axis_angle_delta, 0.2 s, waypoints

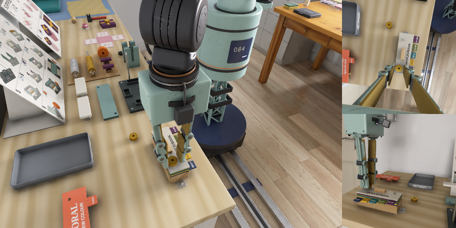R 616 -559 92, 0 0 -100, 1 100 0, 33. Camera 933 -697 552, -68 28 -68, 38 93 1

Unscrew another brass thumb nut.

position: 0.0 0.0 -0.6; rotation: 0.00 0.00 -1.00 9.5
